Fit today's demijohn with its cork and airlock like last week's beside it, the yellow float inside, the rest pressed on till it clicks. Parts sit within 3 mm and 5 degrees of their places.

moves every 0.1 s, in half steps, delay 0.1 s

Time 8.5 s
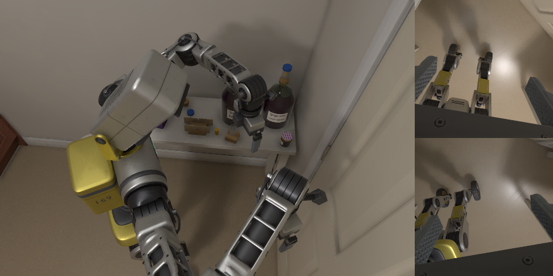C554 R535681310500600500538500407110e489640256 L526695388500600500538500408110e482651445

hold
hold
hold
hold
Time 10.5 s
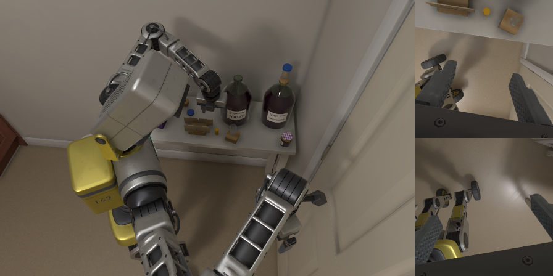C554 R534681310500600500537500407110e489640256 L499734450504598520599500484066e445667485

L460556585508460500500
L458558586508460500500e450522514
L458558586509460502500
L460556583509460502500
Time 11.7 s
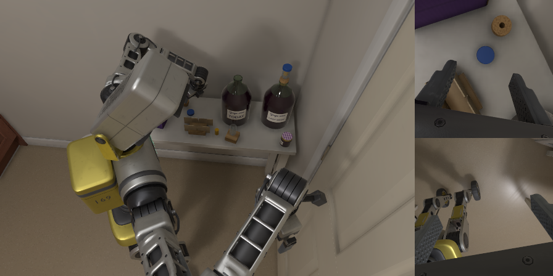C554 R534681310500600500537500407110e489640256 L471771506473592527571501570066e425681491

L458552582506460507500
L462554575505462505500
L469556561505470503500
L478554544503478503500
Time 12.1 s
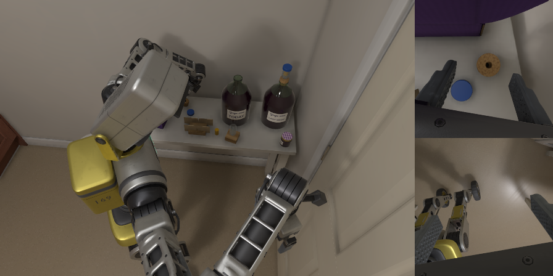C554 R534681310500600500537500407110e488640256 L462783523461590521548500588066e430687490

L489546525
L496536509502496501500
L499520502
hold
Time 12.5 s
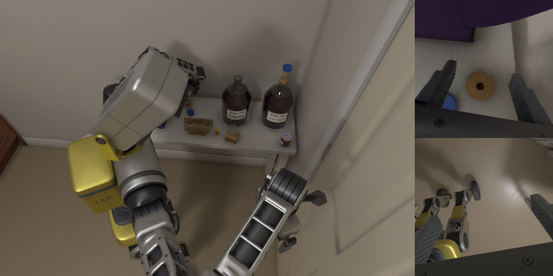C554 R534681310500600500537500407110e488640256 L460792527458589519541500591066e437695487

hold
hold
L512492499497510497500
L523484501497522495500
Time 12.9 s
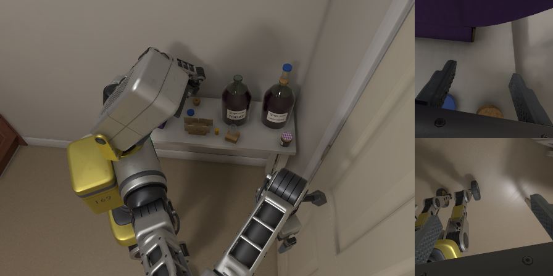C554 R534681310500600500537500407110e489640256 L460792527459589519542500591066e438696487

L535476502496534493500
L543474500494542493500
L545476500494544493500
L543484500494540493500
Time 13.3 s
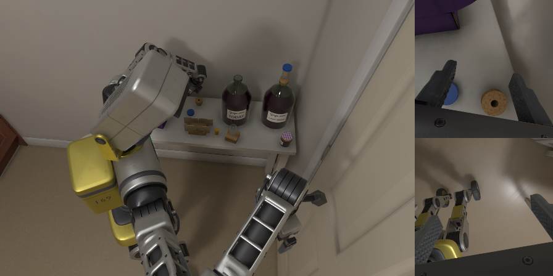C554 R534681310500600500537500407110e489640256 L468787527469592525564500576066e435692488

L535498500494534493500
L529512499495526495500
L516524498496516499500
L506528499
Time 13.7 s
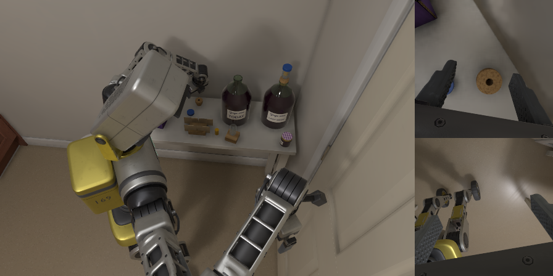C554 R534681310500600500537500407110e489640256 L475787527479594528580500559066e435691488

L500520500
hold
hold
hold
L504502501497504495500
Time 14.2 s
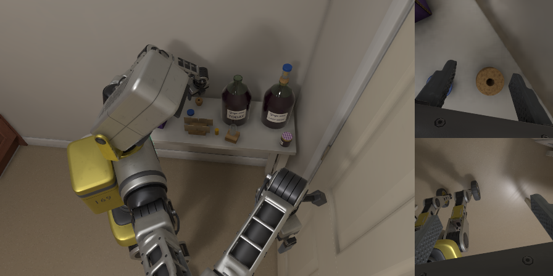C554 R534681310500600500537500407110e489640256 L476791527479594527581501558066e437693488

L506504501492508492500
L508506500488512491500
L510508500483516490500
L512512497479518489500
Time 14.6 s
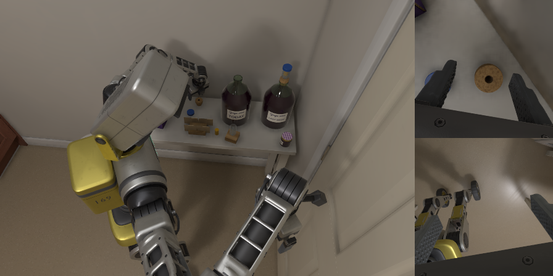C554 R534681310500600500537500407110e489640256 L477791527486596523584500554066e435693488

L512514497477518489500
L512514497479518489500
L512514497481516490500
L508518498484512493500
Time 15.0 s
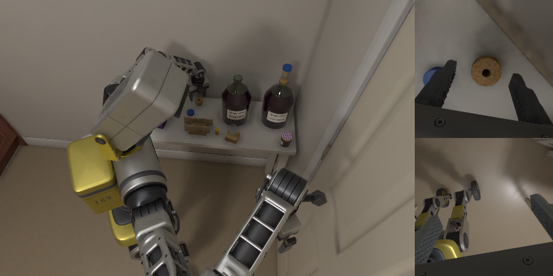C554 R534681310500600500537500407110e489640256 L479794527496600508591500542066e435697487

L506524499489510496500
L503526497495506497500
L500522498
L498512500500500500500
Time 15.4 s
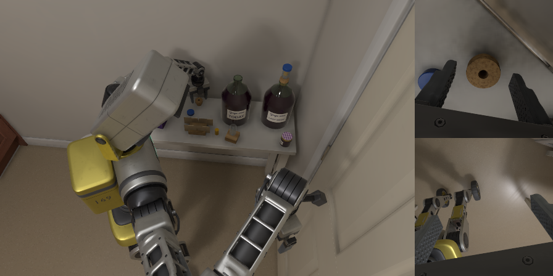C554 R534681310500600500537500407110e489640256 L481799526500600500593500536066e438703485

hold
hold
hold
L500500500500500500460
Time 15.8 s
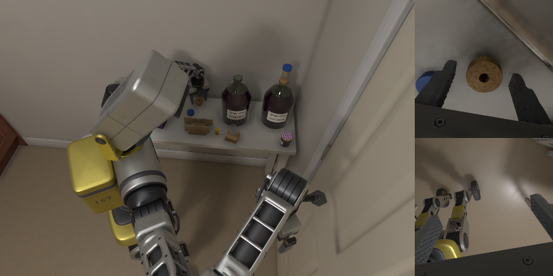C554 R534681310500600500537500407110e489640256 L481801526500600500593500536066e439704484

L500500500500500500460
L500500500500500500460
L500500500500500500490
L500490500500500500490
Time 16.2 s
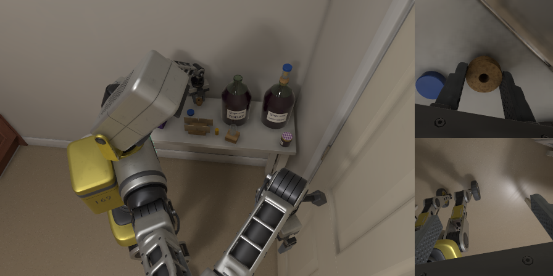C554 R534681310500600500537500407110e489640256 L481801526500600500593500536041e439704484

L500470500500500500490
L506446499
L517426494
L528414487e486446518
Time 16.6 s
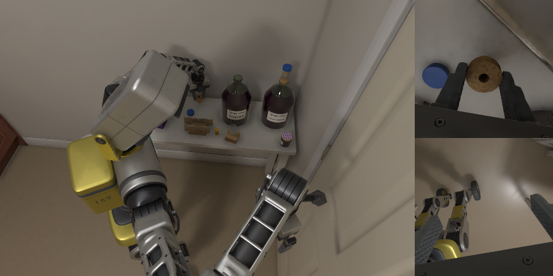C554 R534681310500600500537500407110e489640256 L482792526500600500593500536041e436699486

L537410483500498500500e495448514
L543412482
L544412479
L547410481498498500500
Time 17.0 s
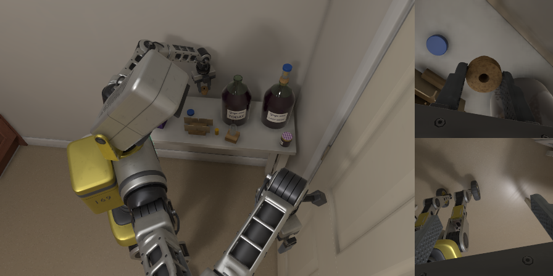C554 R534681310500600500537500407110e489640256 L490773522501600500593499536041e433688489

L545410481
L545410481500498500500
L543410484
L543410482
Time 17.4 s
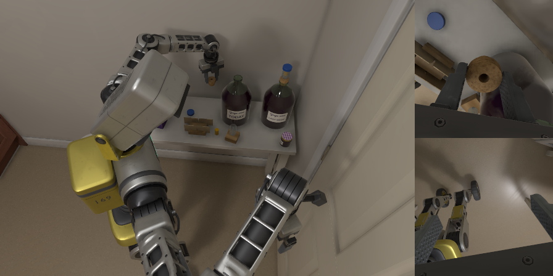C554 R534681310500600500537500407110e489640256 L500753518501600500593499538041e435681489

L544412479500502502500
L548416476
L556420475500502500500e545464481
L561426471
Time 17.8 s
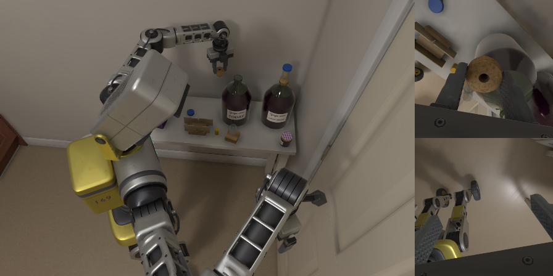C554 R534681310500600500537500407110e489640256 L510734514500600500593500537041e442675487

L565434468500502500500
L565448468
L559462472
L546480479
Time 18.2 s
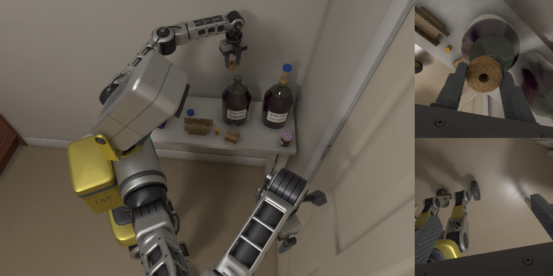C554 R534681310500600500537500407110e489640256 L524721507500600500593500536041e455668481

L530502487
L515512494
hold
hold
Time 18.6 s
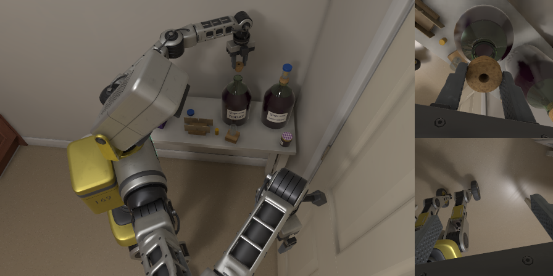C554 R534681310500600500537500407110e489640256 L529720505500600500593500536041e463668476

hold
L500520500
L502540500
L500550500
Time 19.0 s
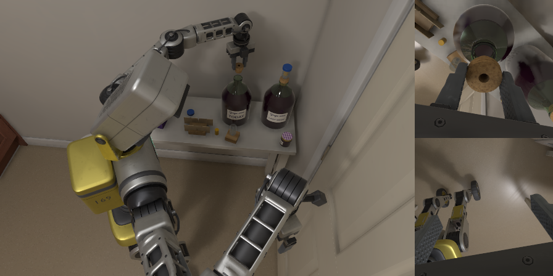C554 R534681309500600500537500407110e489640256 L529723504500600500593500536041e463669476

L500546500
L500538500
L500530500
L500526500
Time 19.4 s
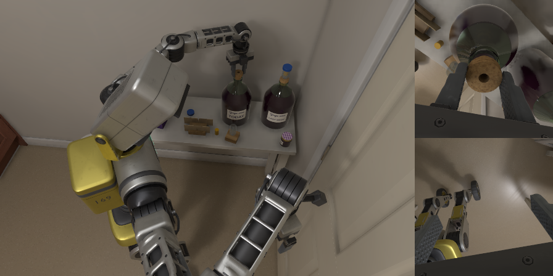C554 R534681310500600500537500407110e489640256 L530733504500600500593500536041e463674477

L500526500
L500526500
L500522500
L500526500
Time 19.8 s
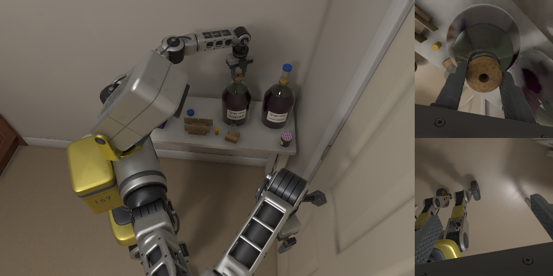C554 R534681309500600500537500407110e489640256 L529737504500600500593499536041e463676477

L500532500
hold
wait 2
L500520500
L500510500
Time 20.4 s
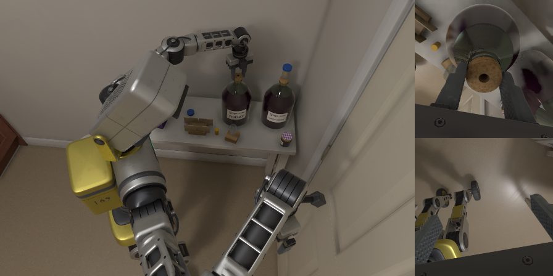C554 R534681309500600500537500407110e489640256 L529737504501600501593499536041e463676477

L500502500
L500498500
L500496500
hold
hold
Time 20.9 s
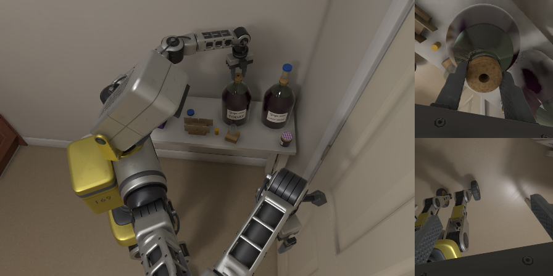C554 R534681310500600500537500407110e488640256 L529737504501600500593499536041e462676478

L500500500500500500500
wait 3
L500500500500500500517
hold
hold
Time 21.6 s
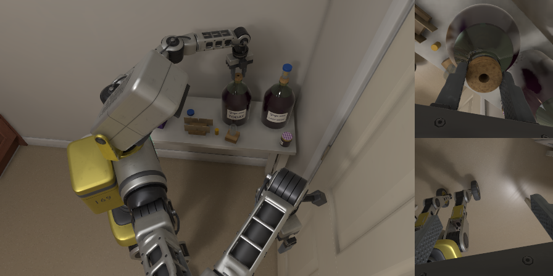C554 R534681310500600500537500407110e489640256 L529737504501600501593499536046e462676478

hold
L501494498
L502480491499502502500
L506476480499506502500
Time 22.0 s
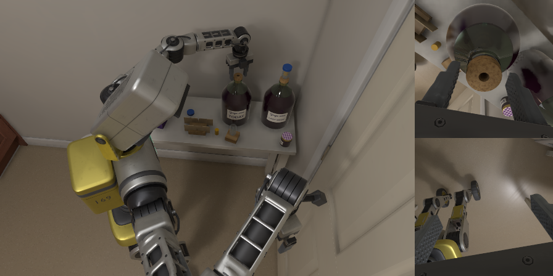C554 R534681310500600500537500407110e489640256 L530736504501600500593499536058e462676478

L511492460500512500500
L513518441500514500500
L506540429500514500500
L497554425500510500500
